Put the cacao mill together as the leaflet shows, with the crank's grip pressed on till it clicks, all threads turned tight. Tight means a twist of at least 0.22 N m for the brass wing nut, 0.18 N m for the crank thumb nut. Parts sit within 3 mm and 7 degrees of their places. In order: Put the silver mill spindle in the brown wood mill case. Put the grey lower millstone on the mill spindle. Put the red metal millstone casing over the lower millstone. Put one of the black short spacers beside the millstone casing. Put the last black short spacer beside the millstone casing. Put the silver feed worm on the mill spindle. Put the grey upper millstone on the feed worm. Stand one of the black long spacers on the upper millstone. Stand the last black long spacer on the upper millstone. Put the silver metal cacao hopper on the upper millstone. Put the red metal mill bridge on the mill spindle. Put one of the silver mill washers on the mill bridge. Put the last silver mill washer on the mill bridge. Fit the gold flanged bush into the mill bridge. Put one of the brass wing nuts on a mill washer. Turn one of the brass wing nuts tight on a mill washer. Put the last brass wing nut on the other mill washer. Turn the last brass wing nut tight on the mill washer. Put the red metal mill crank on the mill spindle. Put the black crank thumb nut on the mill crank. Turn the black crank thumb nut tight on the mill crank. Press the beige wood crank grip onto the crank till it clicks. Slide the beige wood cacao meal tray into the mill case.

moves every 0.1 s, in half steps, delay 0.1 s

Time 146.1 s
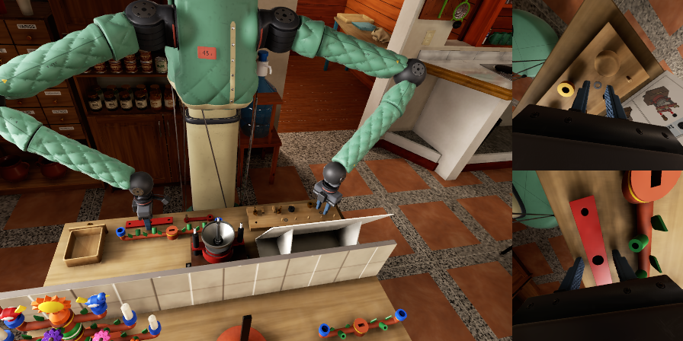C540 R410742445500600500519500402052e309612448 L590734467500600500566500425028e660603538

hold
hold
hold
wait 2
R501478502e502488493
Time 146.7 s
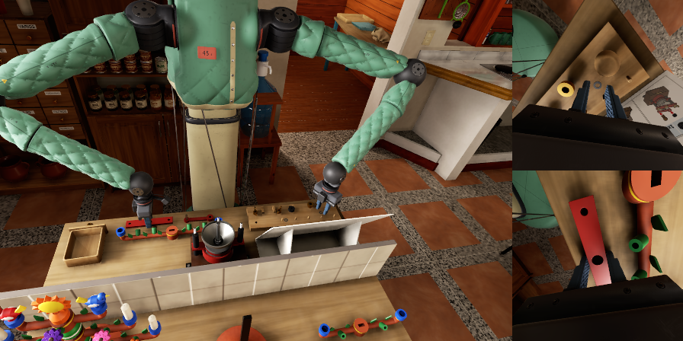C540 R410742445500600500519500402032e309612448 L590734467500600500566500425028e660603538

R501454502e493474498
R500432500e483466507
R502416499e480460511
R522398489e492458496
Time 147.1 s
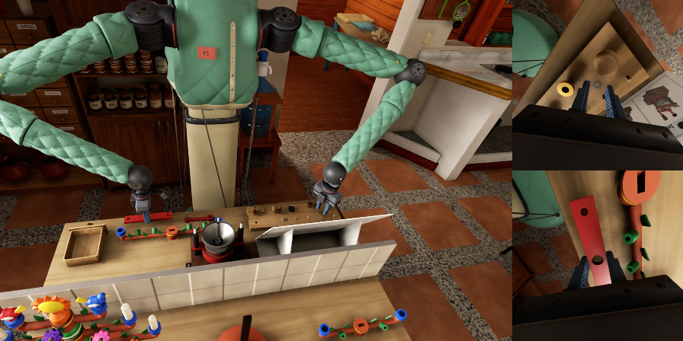C540 R411731445500600500519500402032e306606450 L590734467500600500566500425028e660603538

R543386476e508460479
R562386465e525466460
R575392459e545470444
R589402450e563474427
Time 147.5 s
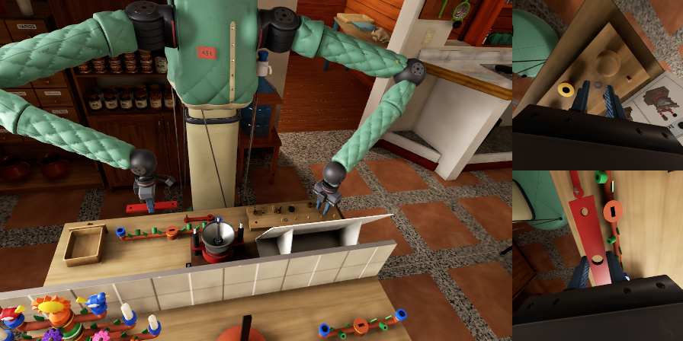C540 R422709439500600500519500402032e309598444 L590734467500600500566500425028e660603538

R605406441e581474413
R610416437e593474409
R613422439e598478414
R611426439e600474420
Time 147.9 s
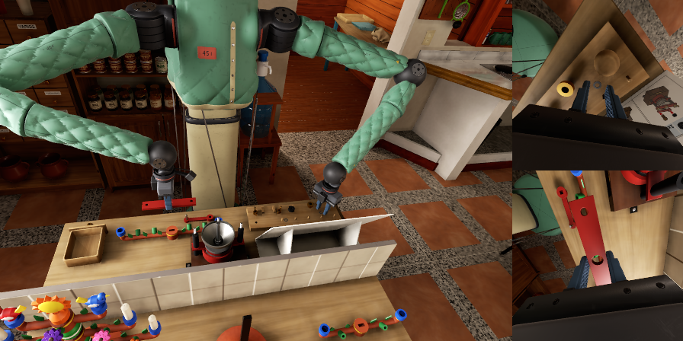C540 R444691426500600500519500402032e326593426 L590734467500600500566500425028e660603538

R611426439
R612430437
R607438441
R594456447e595488451
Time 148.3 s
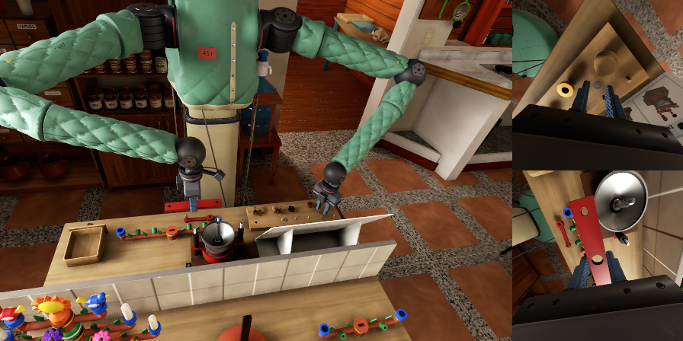C540 R468678413500600500519500402032e347588412 L590734467500600500566500425028e660603538

R578476456e586492460
R557490467
R543494476
R523500486
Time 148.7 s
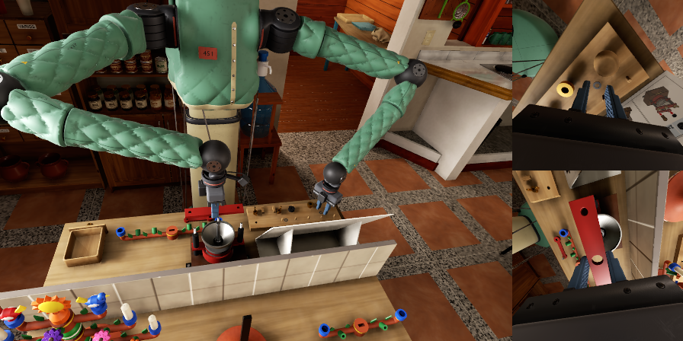C540 R482675405500600500519500402032e360587406 L590734467500600500566500425028e660603538

R511504494
R501506497
R498504501
hold
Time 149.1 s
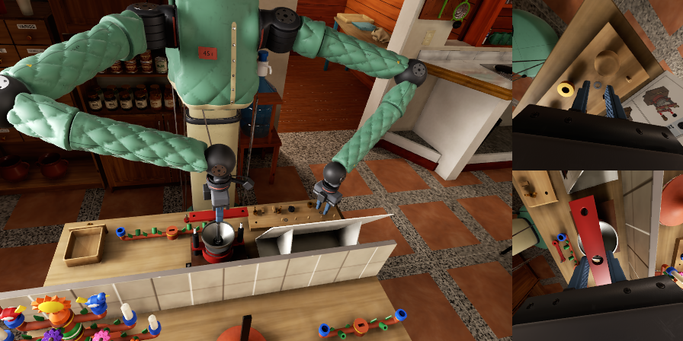C540 R484677404500600500519500402032e362588406 L590734467500600500566500425028e660603538

hold
R499496503
hold
hold
hold
